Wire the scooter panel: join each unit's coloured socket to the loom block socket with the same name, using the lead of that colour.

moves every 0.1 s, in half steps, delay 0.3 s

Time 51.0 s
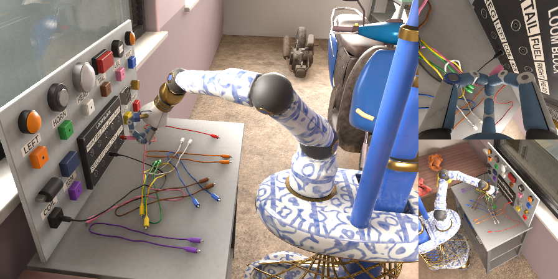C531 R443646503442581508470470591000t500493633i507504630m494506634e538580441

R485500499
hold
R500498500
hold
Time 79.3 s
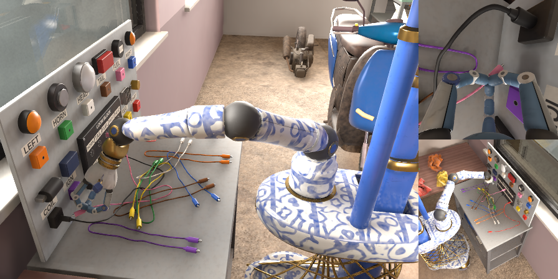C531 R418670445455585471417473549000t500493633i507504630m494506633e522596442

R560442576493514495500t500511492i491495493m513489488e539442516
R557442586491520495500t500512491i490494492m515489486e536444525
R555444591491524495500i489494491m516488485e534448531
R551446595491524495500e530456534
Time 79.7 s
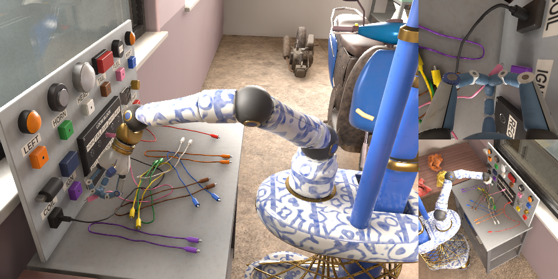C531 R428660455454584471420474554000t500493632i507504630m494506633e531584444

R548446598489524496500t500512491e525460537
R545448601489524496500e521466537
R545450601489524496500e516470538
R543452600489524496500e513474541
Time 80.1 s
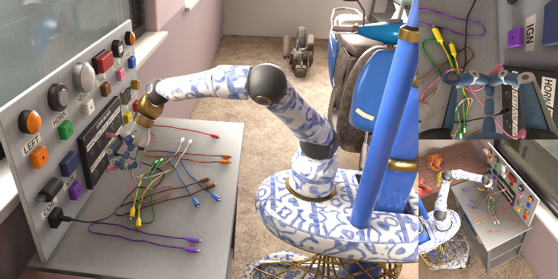C531 R439649474452583473429481568000t500493633i507504630m494506633e537574451

R541450601489524496500e508478543
R538452603489524496500t500511492i490495493m514489487e504484544
R535452604489522496500t500510493i492496494m512490489e497488545
R533454605491522497500t500511492i491495493m514489487e492494548
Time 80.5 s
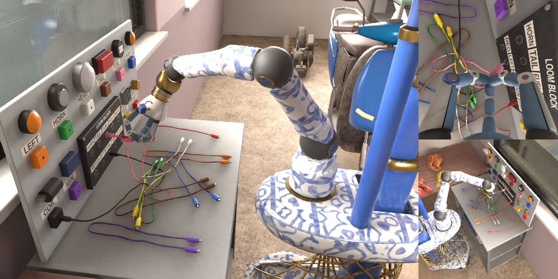C531 R447639492449582474440488579000t500493633i507504630m494506633e540569458

R530454606488524498500t500512491i489494492m515488486e486498550
R524456606488524498500t500513490i488493491m516488485e481504555
R517456608488522498500e474510563
R506458608488522498500e466520571
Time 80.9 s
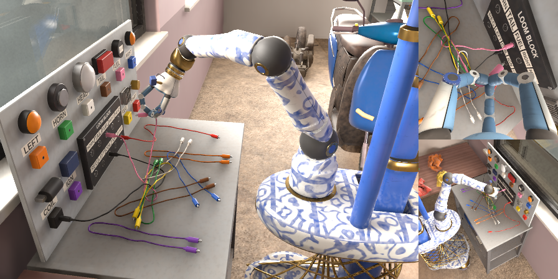C531 R455629514447581476454496589000t500493633i507504630m494506633e540566468

R492460607490520499500e459528579
R464466595494514500500i488493490e453542585
R439476576496508501500
R427488551
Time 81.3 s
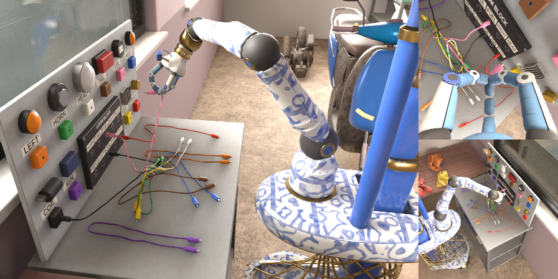C531 R458618540444580478472507596000t500493633i507504630m494506634e532570485

R431494528499502502500
R447498511
R465500503
R484498498
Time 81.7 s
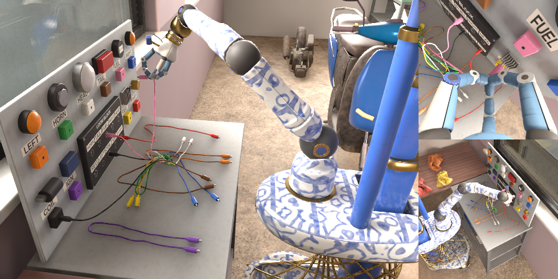C531 R448614554444580478477510597000t500493633i507504630m494506634e525579499

R494498498
hold
hold
hold
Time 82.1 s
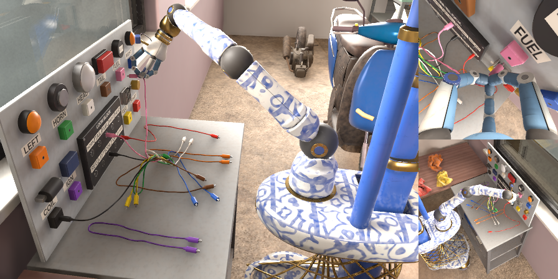C531 R440614556443579479477510597000t500493633i507504630m494506634e523583505

hold
hold
hold
hold
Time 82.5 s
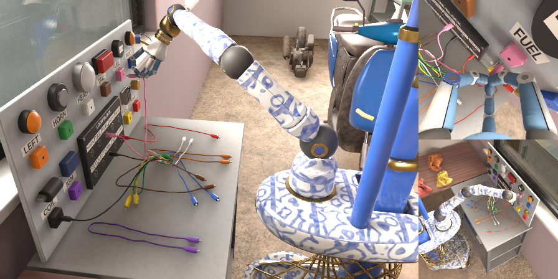C531 R440614555443579479477509597000t500493633i507504630m494506634e523583505

hold
hold
hold
hold
hold
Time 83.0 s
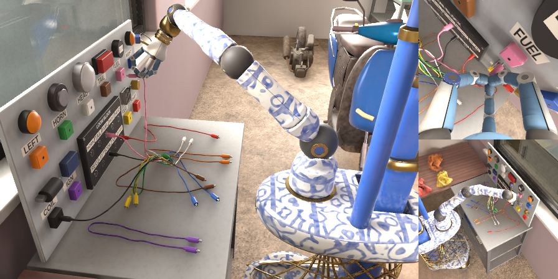C531 R440614555443579479477509597000t500493633i507504630m494506634e523583505

hold
hold
hold
hold
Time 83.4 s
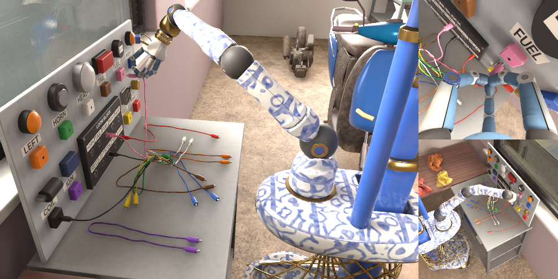C531 R440614555443579479477509597000t500493633i507504630m494506634e523583505

hold
R497498501498502499500
R493496502
R490496503498504499500
R490496503498504499500
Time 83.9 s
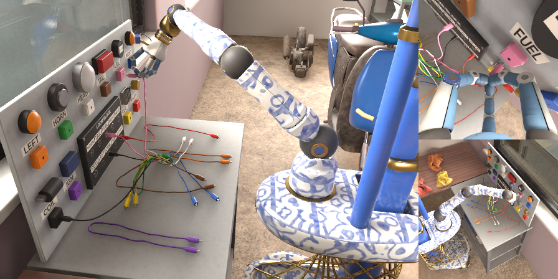C531 R440614555443579479478510597000t500493633i507504630m494506634e523583505

R491496501498502499500
R493498502
R493500502
R491500501
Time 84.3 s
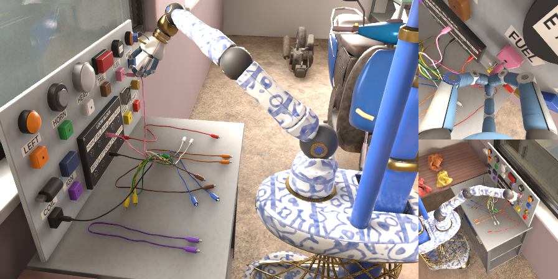C531 R438613556443579479480511597000t500493633i507504630m494506634e522585507

R491500501500502506500
R489500500502504511500
R486500497502504513500
R485502499502504511500
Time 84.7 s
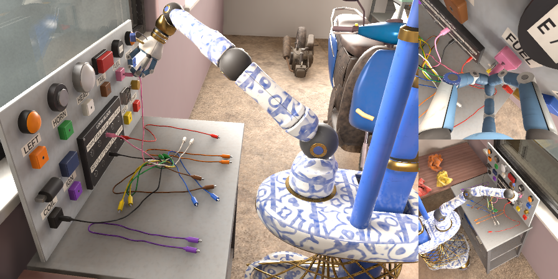C531 R437613556442579479480512597000t500493633i507503630m494506634e522586509

hold
hold
hold
hold
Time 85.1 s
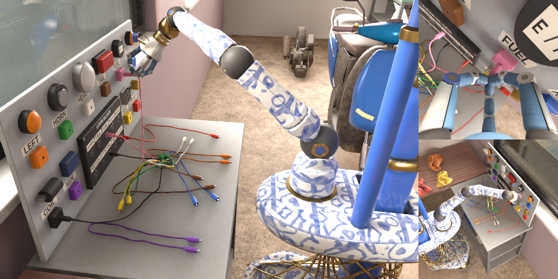C531 R436613557436574482482509598000t500493633i507503630m494506634e523583504

R484502497501502504500
R478502496502502507500
R476504496
R477502498
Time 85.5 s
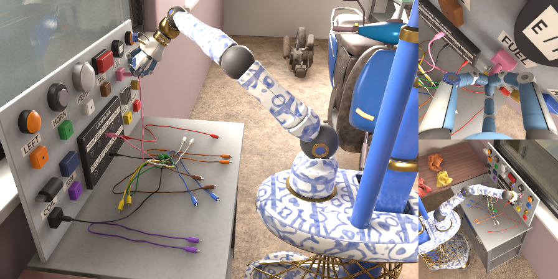C531 R436613557435574482482509598000t500493633i507503630m494506634e523583504

R477502498499500502500
R480502497
R488502498
R498502499e496500492
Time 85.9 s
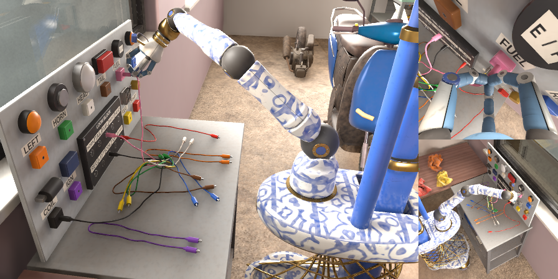C531 R434613556433572483483508598000t500492633i506503630m493505634e523583503

R504502499
R507502498
R506500500
hold
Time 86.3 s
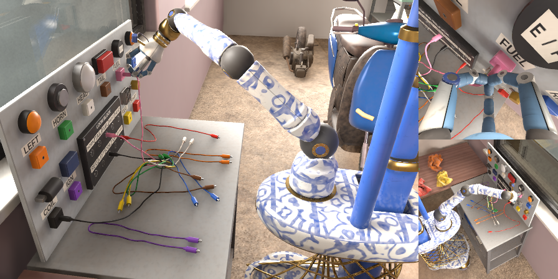C531 R434613556433572483483508598000t500492633i506503630m493506634e523582502

Rm517488484
hold
hold
Rt500508492i492496493m511491488
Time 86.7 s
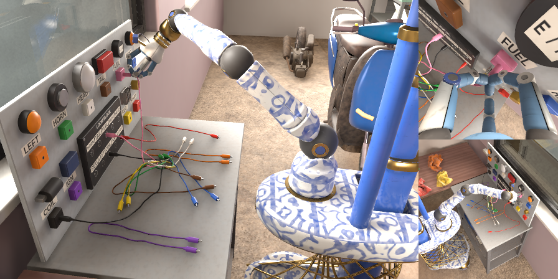C531 R435613556433572483483508598000t500493633i507504631m494506634e523582501

Rt500499497i500500499m501497495
Rt500492499i506504501m494501498
Rt500492500i506504502m492502499
hold
Rm497502501
hold
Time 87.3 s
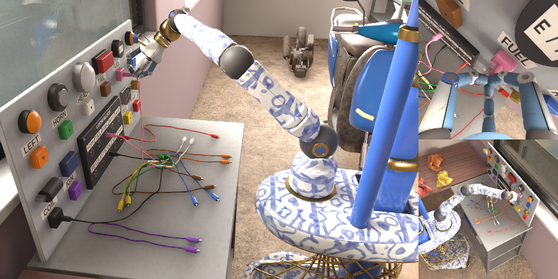C531 R435613556433572483483508598002t500490632i508504630m493505631e523582501

hold
R502498501
R504496499
R515492501
R529484502
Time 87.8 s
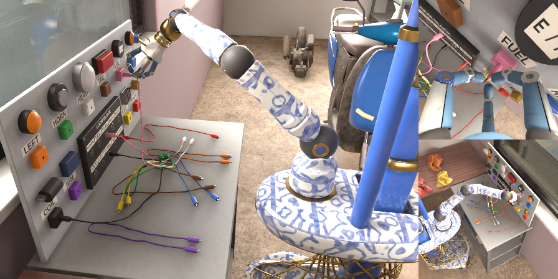C531 R435613556433572483483508598014t500485633i513507632m487508632e523582501

R556476498501506496500
R579474488503514491500
R589498464508526484500e544448399
R591532441510536478500e547456366
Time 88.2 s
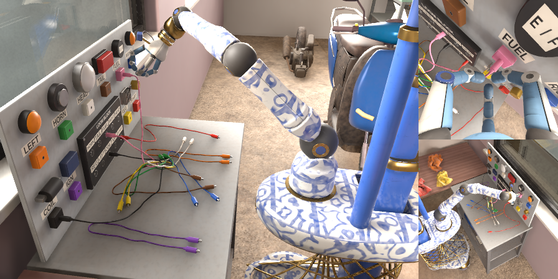C531 R442610557433573484485507599014t500485633i513507632m487508632e526577498

R578562424513540475500e546474353
R563578423513542475500e530502356
R548590419515542476500e512534353
R537594420516542478500e498562355
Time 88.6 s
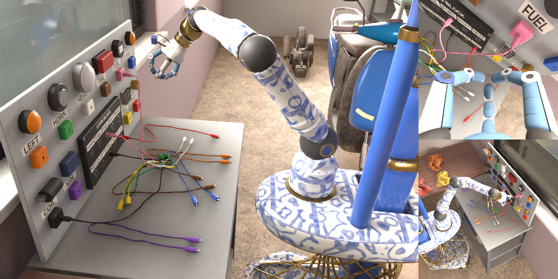C531 R460616546441581504508501600014t500485633i513507632m487508632e536568473

R530600421517544481500e489588358
R522604425519544483500e485610368
R509608431520540486500e485622386
R499608442517534489500e485622412
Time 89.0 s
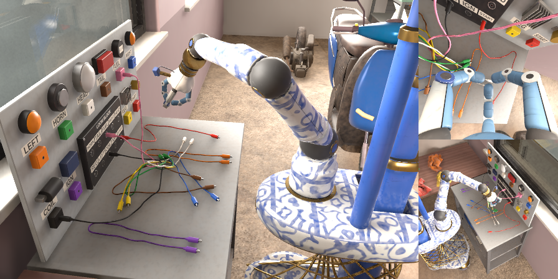C531 R469633532457586525534490593014t500485633i513507632m487508632e538574450

R487596459509522493500e483596447
R479578476503510497500
R478552490
R482530496
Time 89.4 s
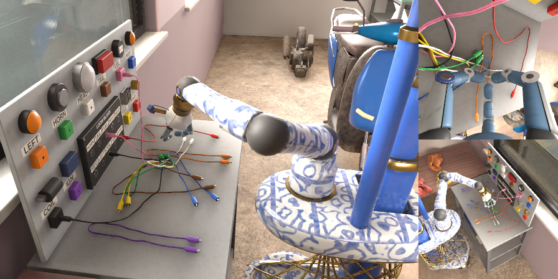C531 R470658519475585547557474578014t500485633i513507632m487508632e534603424

R490512499
hold
hold
hold
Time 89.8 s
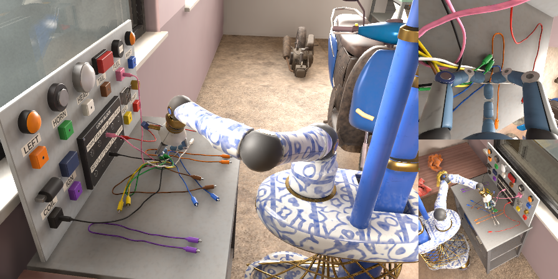C531 R467666518476585547558474577014t500485633i513507632m487508632e532607424

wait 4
R498504495503504499500
R493510489503508499500
R490520481504514501500
R490530481506520502500
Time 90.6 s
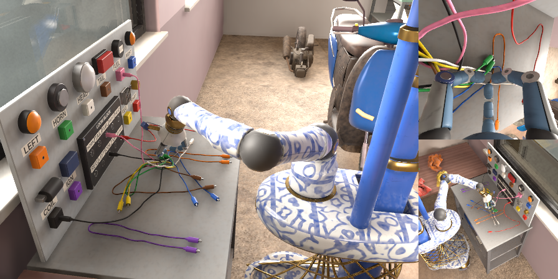C531 R467666517476585547558474577014t500485633i513507632m487508632e532608423

R491536482504518501500
R496536488502514501500
R498530493
R499522496
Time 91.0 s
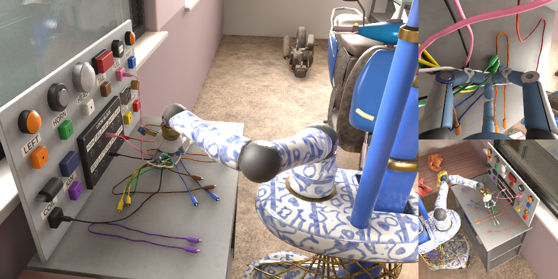C531 R465671514481583552567472569014t500485633i513507632m487508632e531617421

R500512500
hold
hold
hold
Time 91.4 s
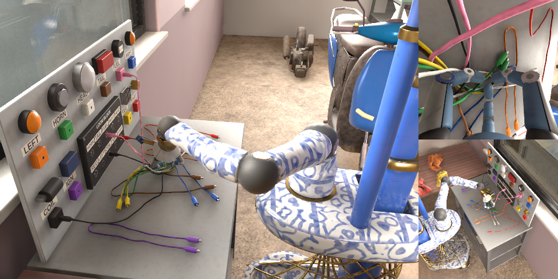C531 R464677513484583553570471566014t500485633i513507632m487508632e531620420

hold
hold
hold
hold
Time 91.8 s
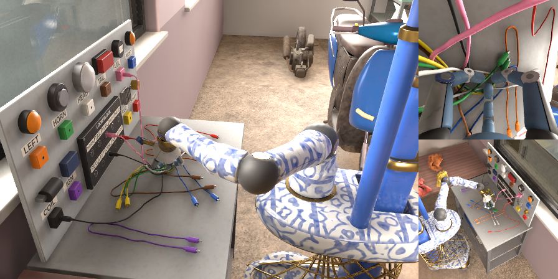C531 R464677513483583553570472566014t500485633i513507632m487508632e530620420

R500502500t500505500i496498500m504497500
R500504500
Rt500505500m504497500
Rt500505500i496498500m504497500
Rt500505500i496498500m504498500
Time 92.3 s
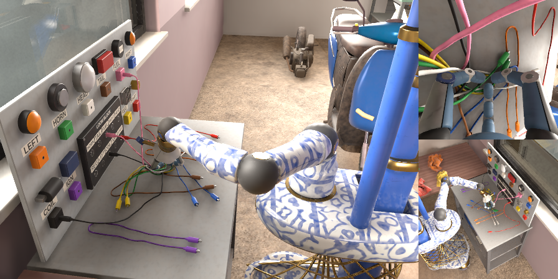C531 R464677513483583553570472566008t500488633i510506632m489506633e530620420

Rt500505500i496498500m504498500
Rt500506500i496497500m505497500
R502498501t500506499i495497500m505497499
R501490503t500507498m506496498
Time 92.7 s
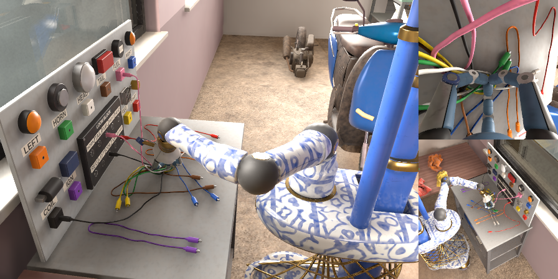C531 R464677513483583553570472566001t500492633i507504633m493504633e530621420

R499482504i493496498m507496498e500500500
R497476508t500507495i493496494m507495494
R496474511t500512491i487492489m513492488
R497476514t500516487i482489483m519489482
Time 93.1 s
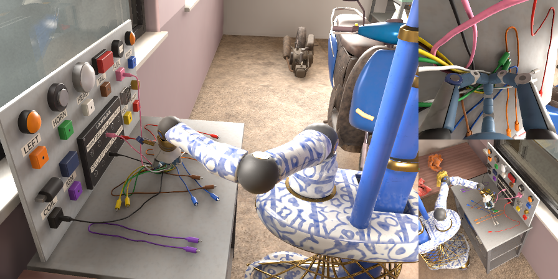C531 R464675513483583553570472566000t500494636i506504636m493504636e530620420

R497480516t500517486i481488482m520488481
R496486511i482488482
hold
Rt500501498i499498498m502498498
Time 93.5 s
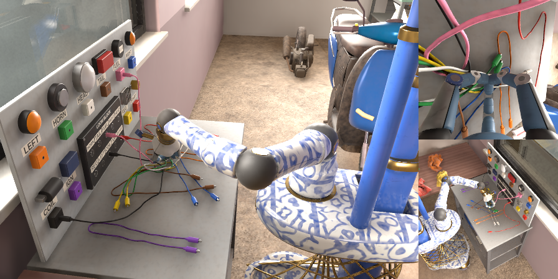C531 R464671516484583553570472566000t500495635i505504634m494504635e529618422

Rt500500498i499499498m502499498
hold
Rt500502496i497498497m504498496
Rt500503497i495497497m505497496
Rt500504497i495497497m505497496
R499500502i495497497
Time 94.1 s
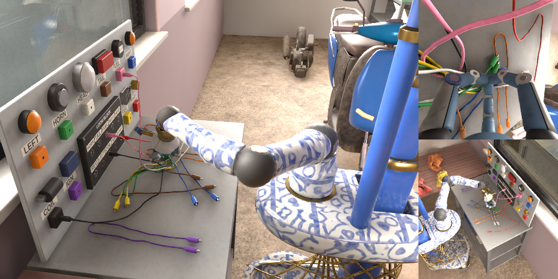C531 R463670516483583553570472566000t500493634i506504634m493504634e529617423

R496500511494498498500
R492504523486494493500t500504497
R489510538469486485500
R484516545458480481500
R483520547455478482500i496498497e441450619
R485524541460480488500e448476611
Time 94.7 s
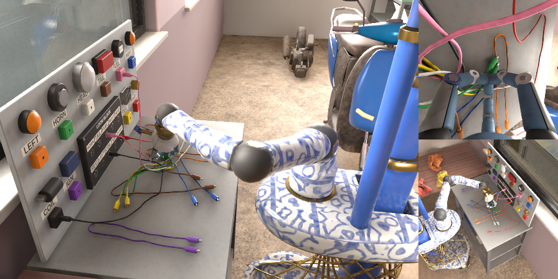C531 R462671519485587547566474570000t500493634i506504634m493504634e523611431

R490526528477488494500e468492572
R495526515e485502531
R499514502497500501500m504497496e495504507
R499506502e499502502
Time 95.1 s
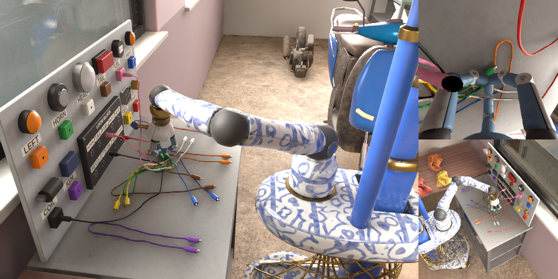C531 R459675527491598520554488583000t500493634i506504634m493504634e514605450

R494504500500496500500t500508494i491494492m510494492
R484504497500490500500t500512491i485491487m515490487
R474504495500478500500t500514489i483490485m518489484
R466502494500468500500t500513490m517490485
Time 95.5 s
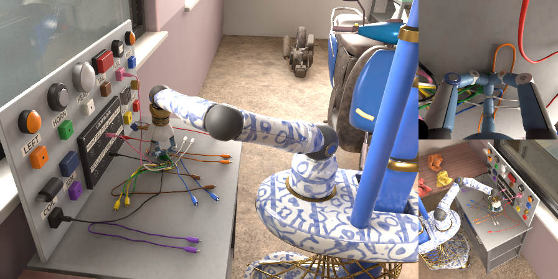C531 R458678528491598515552492585000t500493633i506504633m493505633e512605454

R462504495502462501500t500513490
R462502495502462501500t500514490i483490485m518490485
R470500494500474500500t500516490i482489486m519489485
R479500495500488500500m518489485
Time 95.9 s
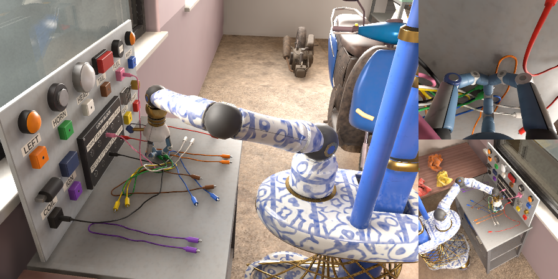C531 R454679527489598514539491592000t500494633i505504632m494503632e511605456

R491492495t500510492i488492489m513492489
R502480494501500503500t500498496i499498495m501499495e507494487
R514472486511506510500t500491499i507503499m493503499
R525474477521512518500t500491499i508504500m493504499
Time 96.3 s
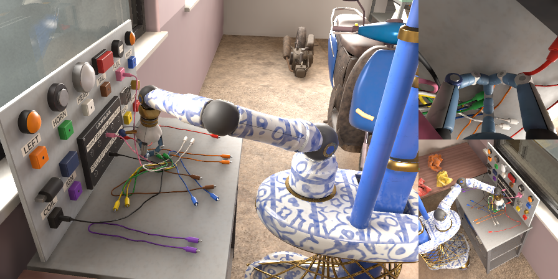C531 R447679526487598512521491597000t500495634i505504634m495504634e510605459

R531478473529518527500
R533484473534522531500
R530488477529518527500
R523490483519512517500e540520436
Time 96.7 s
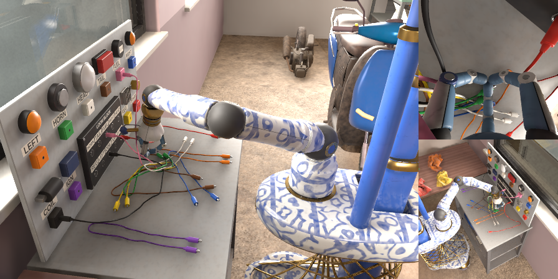C531 R450674523479595523527484595010t500486633i511506632m489506632e518602445

R513496494510506508500
hold
R500500500
R500498500500500500500
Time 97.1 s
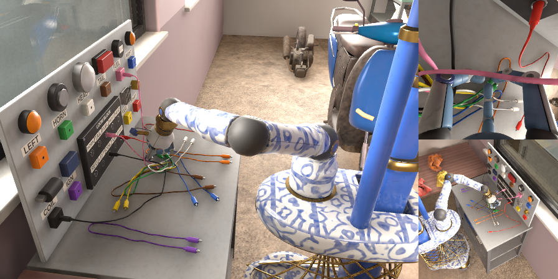C531 R455671520467586540541474588014t500485632i513508633m487507632e526604432

hold
hold
hold
hold
R502500505t500494500i505503500m495503500
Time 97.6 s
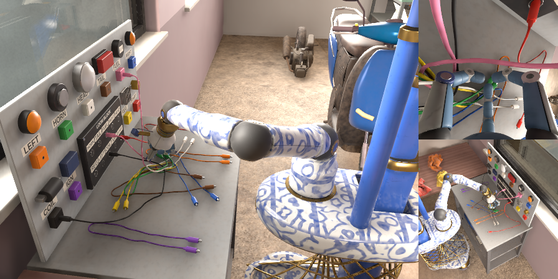C531 R456671519467585542542473587014t500485632i513508633m487507632e527604430

R504500512501502498500t500489501i509506500m490506501
R506500519499508496500t500485502i513507500m487507501
R507498524499512491500t500489501m490506500
R510498525500514489500i506503500
R510498527500514489500t500499499
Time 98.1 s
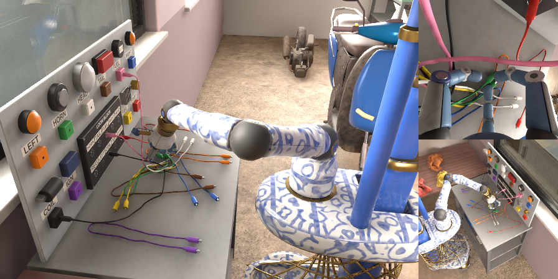C531 R456671521468585543543473586029t500477633i519511633m481511633e526604431

R510498527500514489500t500500499
R510498527500514489500
R510498520
R505498515501504496500
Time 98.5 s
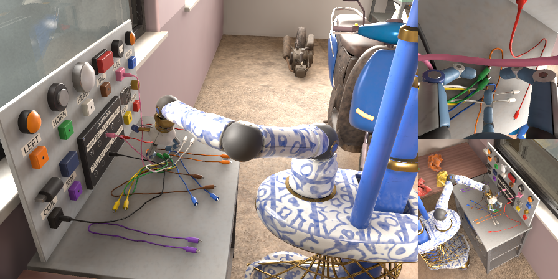C531 R459671527480587545550469581046t500469633i527515633m473516633e521608435

R504500508
R501500503500500500500
hold
hold
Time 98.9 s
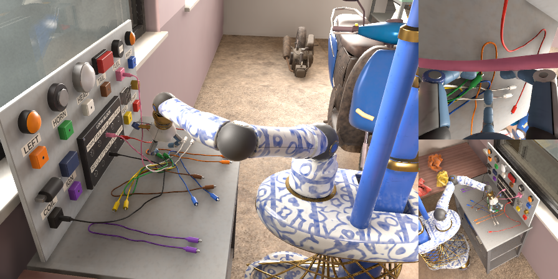C531 R460671530486588546552467579046t500469633i527515633m473516633e519609437

hold
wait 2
R500508500
R499518502
R499528502
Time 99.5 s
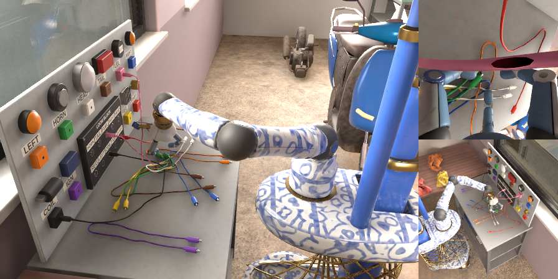C531 R460671530485588546552468579046t500469633i527515633m473516633e519609437

R499532502e494518498
R500530500e494518500
R500522500e496512501
R500516500e496510501
